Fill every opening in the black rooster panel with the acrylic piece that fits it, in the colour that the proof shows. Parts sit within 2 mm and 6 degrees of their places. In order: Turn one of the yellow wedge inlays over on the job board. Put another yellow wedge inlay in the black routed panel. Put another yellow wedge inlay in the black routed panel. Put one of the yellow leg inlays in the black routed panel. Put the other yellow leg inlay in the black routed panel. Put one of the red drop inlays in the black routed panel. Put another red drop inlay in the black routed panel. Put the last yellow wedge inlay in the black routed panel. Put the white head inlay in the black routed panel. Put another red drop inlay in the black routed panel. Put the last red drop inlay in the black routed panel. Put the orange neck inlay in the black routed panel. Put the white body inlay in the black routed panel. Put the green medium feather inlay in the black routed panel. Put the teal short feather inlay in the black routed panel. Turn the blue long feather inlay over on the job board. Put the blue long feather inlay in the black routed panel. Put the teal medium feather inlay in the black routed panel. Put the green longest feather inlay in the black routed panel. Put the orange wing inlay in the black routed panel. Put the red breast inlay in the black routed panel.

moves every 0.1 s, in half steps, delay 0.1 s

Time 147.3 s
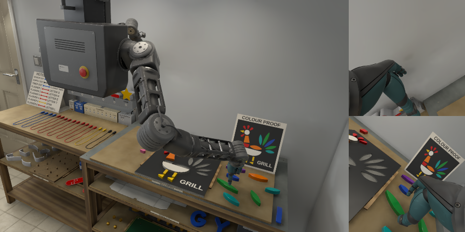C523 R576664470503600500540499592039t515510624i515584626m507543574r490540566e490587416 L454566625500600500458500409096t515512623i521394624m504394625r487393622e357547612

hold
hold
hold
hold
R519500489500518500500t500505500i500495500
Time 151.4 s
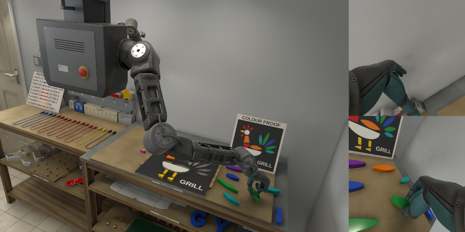C523 R600669457503600498596498527008t515531624i516564625m507544569r490540561e491597426 L454566625500600500458500409096t515512623i521394624m504394625r487393622e357547612

R395482595497414498500t501516495m500500497r500501497
R390492602497408498500
R387498605497408498500m500500497r500501498e503468474
R388500607498408496500e506486492
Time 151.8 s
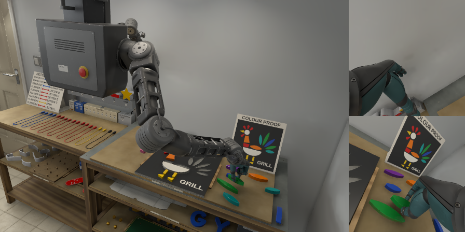C523 R578666477506600496564499577008t515531624i516564625m507544566r490541558e490587416 L454566625500600500458500409096t515512623i521394624m504394625r487393622e357547612

R388504607499408494500t502516495m500501498r500501498
R395508598499412494500
R423514572500434497500
R453518547501460498500
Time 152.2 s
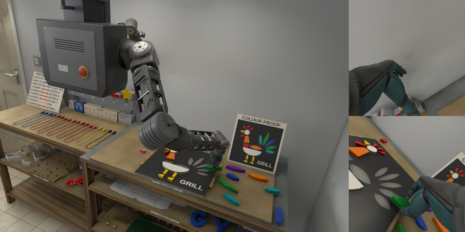C523 R556668498511599499507500600009t515531624i516564625m507545564r490542556e495585417 L454566625500600500458500409096t515512623i521394624m504394625r487393622e357547612

R478518521500482500500
R492516507500494500500
R499510502500498500500
R500506500
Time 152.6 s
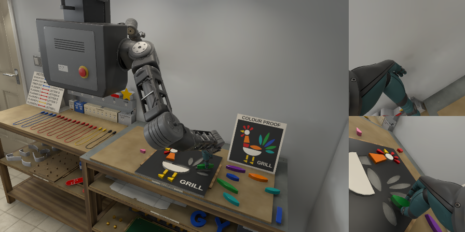C523 R552671502512599500495500600009t515531624i516564625m507545564r490542556e496586418 L454566625500600500458500409096t515512623i521394624m504394625r487393622e357547612

hold
hold
hold
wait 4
R500502500503502500500
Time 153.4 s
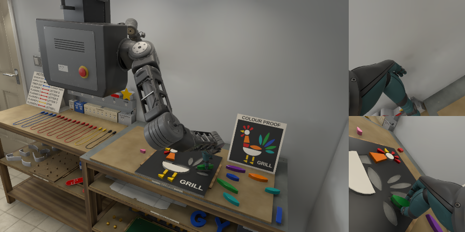C523 R552672502511599501495500600009t515531624i516564625m507545564r490542556e496587418 L454566625500600500458500409096t515512623i521394624m504394625r487393622e357547612

R500502500504506501500
R498506499
R497508500
R494510501
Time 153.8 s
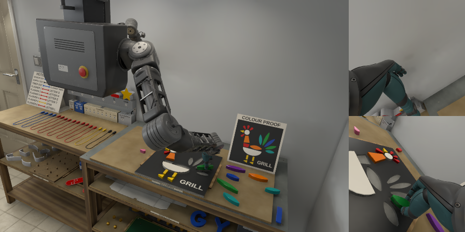C523 R552673502511599502498498600009t515531624i516564625m507545564r490542556e495587419 L454566625500600500458500409096t515512623i521394624m504394625r487393622e357547612

R493508499
R496506499501500506500
R500506500500500513500
R504506501499500514500
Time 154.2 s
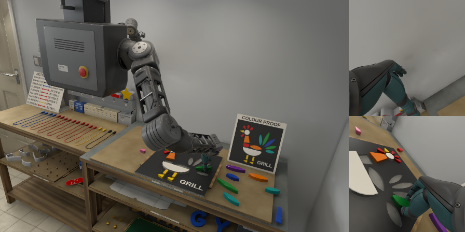C523 R551674502507600502498498600009t515531624i516564625m507545564r490542556e495588419 L454566625500600500458500409096t515512623i521394624m504394625r487393622e357547612

R504504501499500514500
hold
R502500501
hold
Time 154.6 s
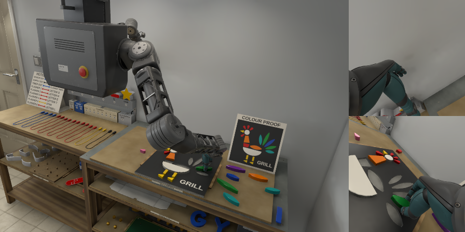C523 R551675502501600502498498600009t515531624i516564625m507545564r490542556e498589421 L454566625500600500458500409096t515512623i521394624m504394625r487393622e357547612

hold
R500500500
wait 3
Rt502512497i502488497m500500499r500501500
R500502500t501504499i501496499r500501500
Rt500499500i500501500m500500501r500499500
R500500500t500497500i500503500m500500501r500499500
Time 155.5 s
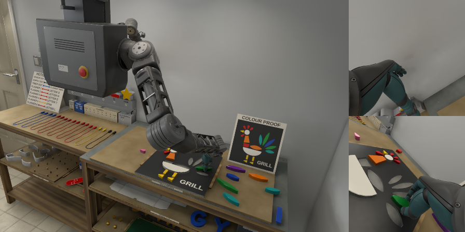C523 R551675502501600502498498600010t515530624i516565625m507545563r490543556e498589421 L454566625500600500458500409096t515512623i521394624m504394625r487393622e357547612

R500496500t500495500i500505500
R500492500t500482500i500517500m500499504r500499504
R500488500t500473500i499527500m500500506r500499505
R503486500t500474500i499524500m499500506r500500506
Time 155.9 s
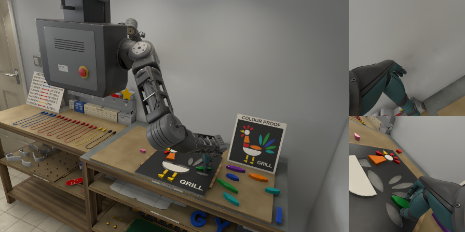C523 R551674502501600502498498600028t515518625i516578626m507544566r490541558e498588420 L454566625500600500458500409096t515512623i521394624m504394625r487393622e357547612

R509480495500506500500m499500506r500499506
R524476489500516500500
R554478474499536502500i500501500r500499503
R585484463499556502500m500500501
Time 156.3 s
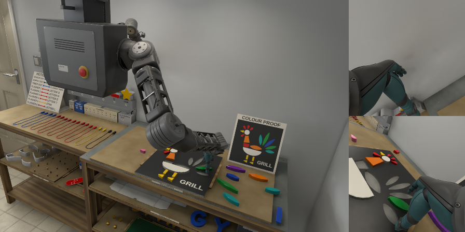C523 R554670500501600502505498600059t515497624i515597626m506544573r490540565e497587419 L454566625500600500458500409096t515512623i521394624m504394625r487393622e357547612

R610492451500572500500
R620498447500582500500
R624502445500584500500
R626502446500584500500
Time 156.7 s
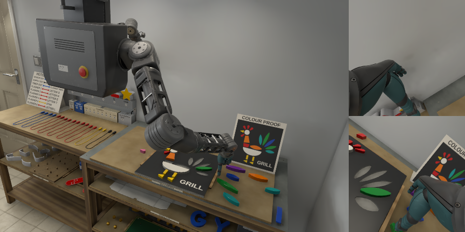C523 R577668490500600501554499584059t515496624i515597626m506544574r490540566e497590422 L454566625500600500458500409096t515512623i521394624m504394625r487393622e357547612

R626502446498584499500
R625502448498586499500
R625502448498586499500
R624502450497584500500
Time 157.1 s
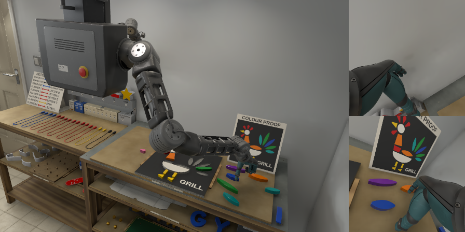C523 R603668479501600502592498539059t515496624i515597626m506544574r490540566e501600435 L454566625500600500458500409096t515512623i521394624m504394625r487393622e357547612

R617504452497578500500
R605504458497570500500
R572508470496550499500
R541508484496528499500
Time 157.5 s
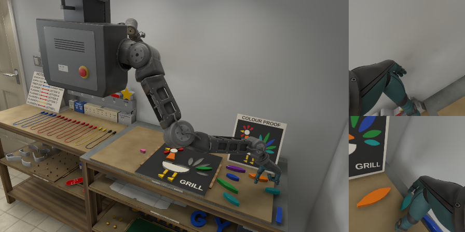C523 R625669469501600501599499487059t515496624i515597626m506544574r490540566e515603453 L454566625500600500458500409096t515512623i521394624m504394625r487393622e357547612

R515512494
R504510498498504499500
R502506501
hold
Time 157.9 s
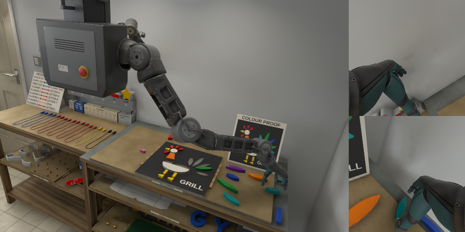C523 R629671467502600500598498479059t515496624i515597626m506544574r490540566e517603455 L454566625500600500458500409096t515512623i521394624m504394625r487393622e357547612

hold
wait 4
R497508500t500505500i500496500
R496516499
R497522500t500505500
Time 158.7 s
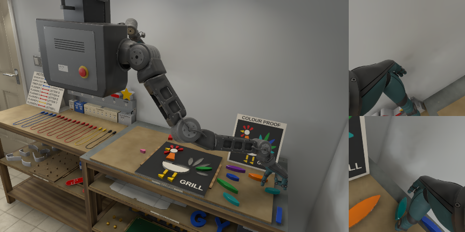C523 R628672467502600499598498479055t515499624i515594626m506544574r490540566e517603456 L454566625500600500458500409096t515512623i521394624m504394625r487393622e357547612

R500518500t500505500i500497500
R503512500500498500500t500505500i500497500
R501508498t500505500i500497500
Rt500504500i500497500
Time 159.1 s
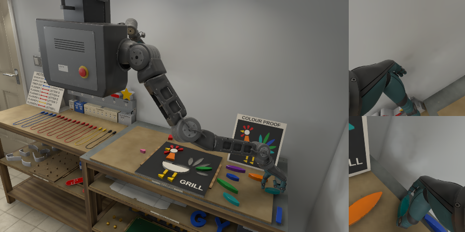C523 R628675467502600499598498479048t515505624i515591626m506544574r490540566e517603457 L454566625500600500458500409096t515512623i521394624m504394625r487393622e357547612

Rt500504500i500497500
Rt500504500i500497500
Rt500504500i500497500
Rt500502500i500498500
Rt500507500i500493500m500500498r500500498
Rt500513499i501487500m500500497r500500497
R500498500t500514499i501486500m500500497r500500497
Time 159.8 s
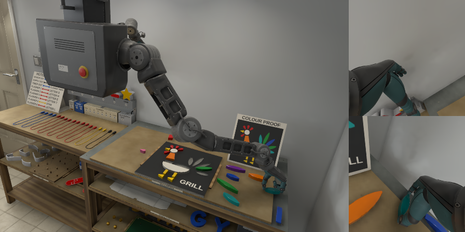C523 R628676467502600499598498480041t515510624i515587626m506544573r490540565e518603457 L454566625500600500458500409096t515512623i521394624m504394625r487393622e357547612

R500490500t501515499i501485500m500500497r500500497
R497480500i501485499m500500497r500500497
R486470504500502500500m500500497r500500497
R469462511m501500497r500501497
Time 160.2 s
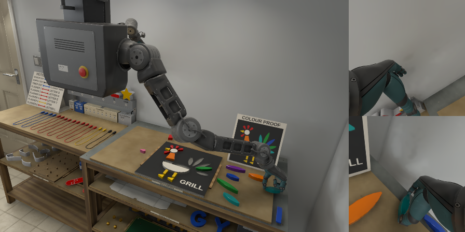C523 R628674467502600499598498480040t515510625i515586626m506544569r490540561e517603456 L454566625500600500458500409096t515512623i521394624m504394625r487393622e357547612

R427466524502506501500
R389474535502508501500i501486499m500500497r500501498
R360488542502510501500
R352496546500510500500m500500497r500501498
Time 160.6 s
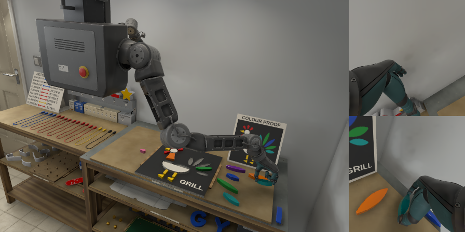C523 R611666473502600500597498475040t515510625i515586625m506544565r490541558e497611450 L454566625500600500458500409096t515512623i521394624m504394625r487393622e357547612

R352498546500510500500e387514469
R350500545499510502500e416482432
R350500542499510502500e439464416
R350502542499510502500e457458423
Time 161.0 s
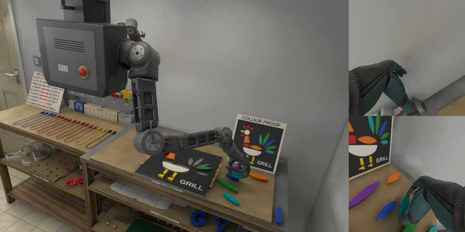C523 R581666482503600499595497469040t515510625i515586625m507544563r490542556e478609439 L454566625500600500458500409096t515512623i521394624m504394625r487393622e357547612

R353508545500510503500e468460437
R367512540500510500500e480468454
R404518529500508500500e494478472
R441522517e497492488
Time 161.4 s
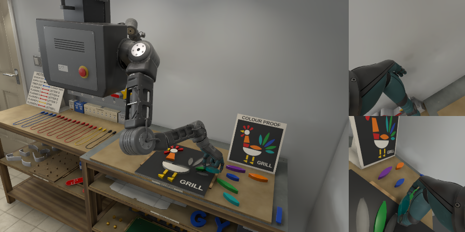C523 R553667491503600500592497462040t515510625i515586625m507544563r490542556e473603430 L454566625500600500458500409096t515512623i521394624m504394625r487393622e357547612

R477520507e498500499
R490518503e500504503
R499512502e502502504
hold
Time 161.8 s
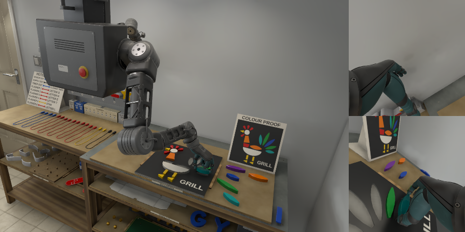C523 R548671492503600500592497461040t515510625i515586625m507544563r490542556e472603430 L454566625500600500458500409096t515512623i521394624m504394625r487393622e357547612

R501502498
R500502500
hold
hold
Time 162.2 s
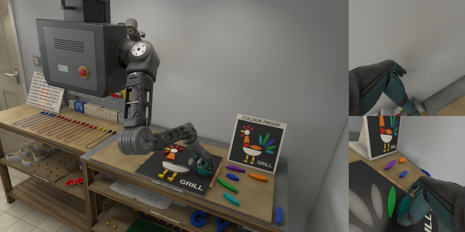C523 R548672492502600500592498461040t515510625i515586625m507544563r490542556e472603430 L454566625500600500458500409096t515512623i521394624m504394625r487393622e357547612

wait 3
R499500504502500501500
R498502509502498504500
R497504508
R499504504
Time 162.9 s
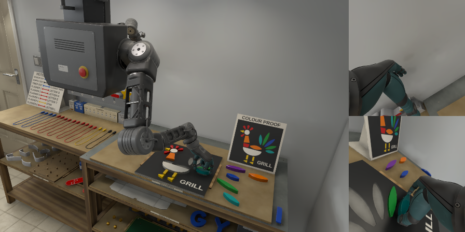C523 R548672493501600500592499462040t515510625i515586625m507544563r490542556e473603430 L454566625500600500458500409096t515512623i521394624m504394625r487393622e357547612

R499506502
R500508500
R500508500
R500508500
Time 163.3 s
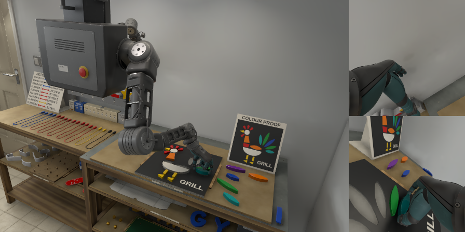C523 R547674493501600500592499462040t515510625i515586625m507544563r490542556e473604431 L454566625500600500458500409096t515512623i521394624m504394625r487393622e357547612

hold
hold
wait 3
R500500500500502500500t500508500i500493500m500501500
R500502500t501500500i500499500m500500499
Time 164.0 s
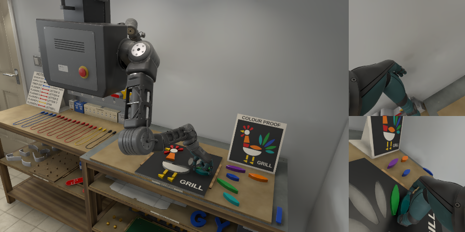C523 R548674494501600500592500462040t515510625i515586625m507544563r490542556e473604431 L454566625500600500458500409096t515512623i521394624m504394625r487393622e357547612

Rt500498500i500502500m500499500
Rt500496500i500504500m500499500
R500496500500498500500t500496500i500504500
R500492500t500496500m500500501
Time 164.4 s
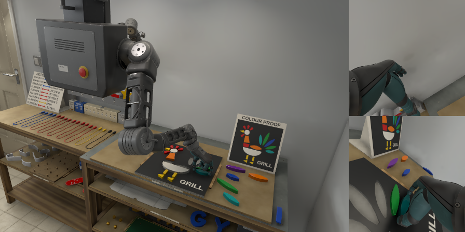C523 R548675494501600500592500461045t515507625i515589625m507543563r490542556e473604431 L454566625500600500458500409096t515512623i521394624m504394625r487393622e357547612

R501484498i500501500m500500506r500499505
R500476500r500498506
R500472500t500499500m500500506r500498506
R500474500m500500506r500499505
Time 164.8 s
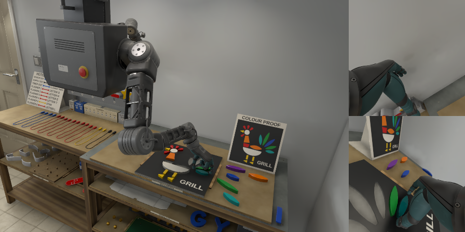C523 R548671494501600501592499462048t515504625i515591625m507543568r490540561e472603430 L454566625500600500458500409096t515512623i521394624m504394625r487393622e357547612

R500484500
R500494500
Rm500500501r500500501
hold
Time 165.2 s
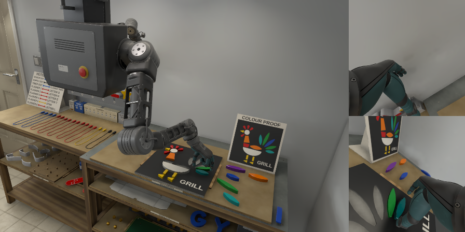C523 R547668494501600500592499462049t515503625i515591625m507543574r490540566e472603430 L454566625500600500458500409096t515512623i521394624m504394625r487393622e357547612

Rt500504500i500494500
R500496500t500510500i500488500
R501490498t500510500i500488500
R509484492t499510500i500488500e509492492
R525482481502500501500t500509500i500488500e516488487
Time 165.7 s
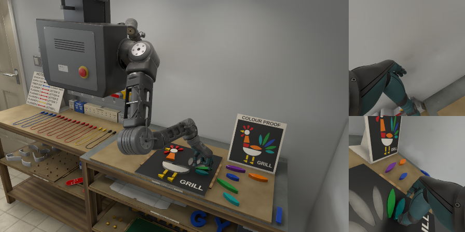C523 R548667493501600500592500462033t515513625i515579625m507543574r490540566e472603429 L454566625500600500458500409096t515512623i521394624m504394625r487393622e357547612

R556484458502500504500t500509500i500495500e526482480
R586488433503500505500t500509500i500494500e537478476
R609494413503500505500t500507498i501489498e548472474
R618498405502500507500t500503500i500497500e556470478
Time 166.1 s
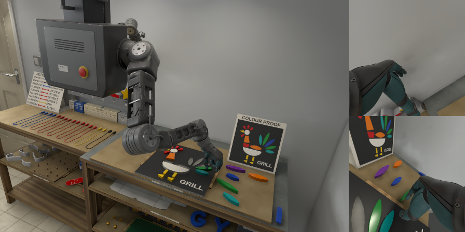C523 R560664483498600502593503462018t515524625i515569625m507543574r490540566e477599426 L454566625500600500458500409096t515512623i521394624m504394625r487393622e357547612

R624498404502500507500t501511498i502490498r500501499e564470484
R625500402502500507500t502521494i503482494m500500497r500500497e569472490
R625500400503500505500t500498500i499504500m499500501r500500501e572472496
R623500401502500504500i498512503e576470504
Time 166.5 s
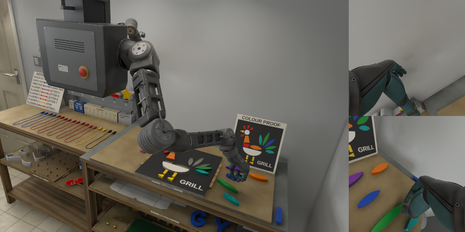C523 R585664464492600503592508463000t516539621i517553621m507543572r490540564e490593422 L454566625500600500458500409096t515512623i521394624m504394625r487393622e357547612

R622498403502500504500
R621500404502500507500
R610506411
R599514423502500504500
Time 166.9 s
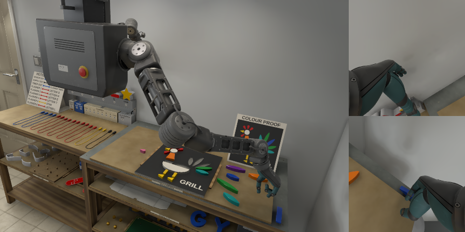C523 R613664442487599506592514463014t515526624i515567626m506543575r490540566e512586427 L454566625500600500458500409096t515512623i521394624m504394625r487393622e357547612

R568524446500500503500
R539530470
R513532487
R501528496
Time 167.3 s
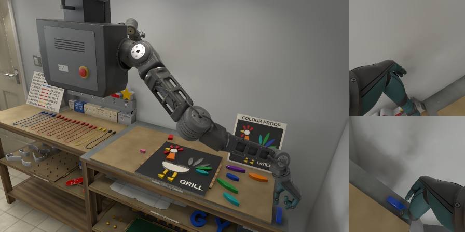C523 R623669434486599507592516463015t515526624i515567626m506543575r490540566e522586436 L454566625500600500458500409096t515512623i521394624m504394625r487393622e357547612

R500518500
R499514502
hold
hold
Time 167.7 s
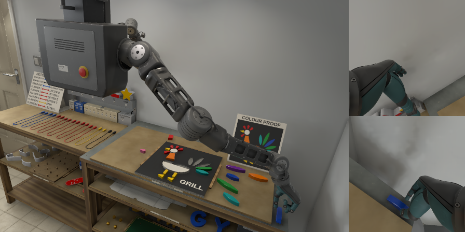C523 R623672434486599506592515463015t515526624i515567626m506543575r490540566e523587437 L454566625500600500458500409096t515512623i521394624m504394625r487393622e357547612

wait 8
R499500502
hold
hold
hold
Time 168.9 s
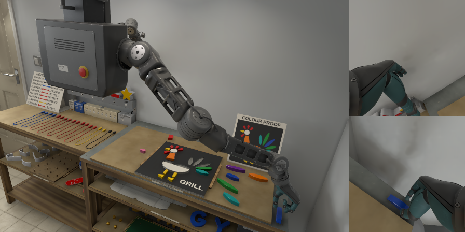C523 R623672434486599506592515463015t515526624i515567626m506543575r490540566e523587437 L454566625500600500458500409096t515512623i521394624m504394625r487393622e357547612

R501506498500498500500
R501512498
R500518500
R499520502
R499520502
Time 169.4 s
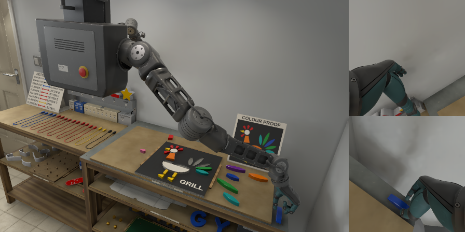C523 R623675434486599506592515464015t515526624i515567626m506543575r490540566e524588440 L454566625500600500458500409096t515512623i521394624m504394625r487393622e357547612

R500516500
R500512500
hold
R500502500
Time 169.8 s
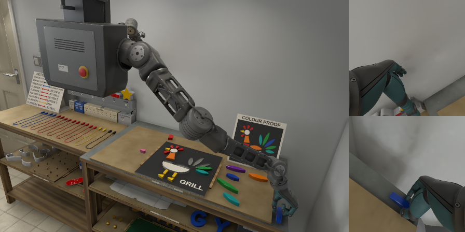C523 R623678434486599506592515464015t515526624i515567626m506543575r490540566e525588442 L454566625500600500458500409096t515512623i521394624m504394625r487393622e357547612

hold
hold
Rt500504501i500494500
hold
Rt500505500i500494500
